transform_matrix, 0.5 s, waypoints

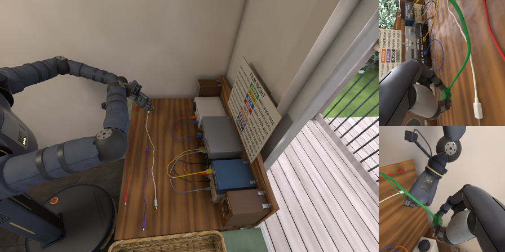R 607 87 237, 64 -4 -76, 10 99 3, 6, tips 13 31 124, 17 59 125, 7 45 63, -10 43 56, -22 41 51. L 681 171 69, 64 -1 -77, -2 100 -4, 7, tips 15 -31 124, 16 -61 125, 7 -45 63, -10 -43 56, -22 -42 51. Base. Camera 380 -661 870, 41 54 -74, 85 -52 9
right matrix: -0.759 0.099 0.643 0.607 0.096 0.995 -0.039 0.087 -0.644 0.032 -0.765 0.237; gripper: 0.006; thumb: 0.013 0.031 0.124; index: 0.017 0.059 0.125; middle: 0.007 0.045 0.063; ring: -0.010 0.043 0.056; little: -0.022 0.041 0.051
left matrix: -0.765 -0.024 0.643 0.681 -0.042 0.999 -0.013 0.171 -0.642 -0.037 -0.766 0.069; gripper: 0.007; thumb: 0.015 -0.031 0.124; index: 0.016 -0.061 0.125; middle: 0.007 -0.045 0.063; ring: -0.010 -0.043 0.056; little: -0.022 -0.042 0.051
base: 0.000 0.000 0.000

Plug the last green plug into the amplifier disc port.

right matrix: -0.766 -0.018 0.643 0.612 0.008 0.999 0.038 0.094 -0.643 0.034 -0.765 0.163; gripper: 0.000; thumb: 0.019 0.044 0.121; index: 0.017 0.048 0.121; little: -0.022 0.042 0.051
left matrix: -0.767 0.019 0.642 0.669 -0.009 0.999 -0.041 0.175 -0.642 -0.037 -0.766 0.040; gripper: 0.000; thumb: 0.016 -0.043 0.120; index: 0.017 -0.048 0.122; ring: -0.010 -0.044 0.055; little: -0.021 -0.041 0.051
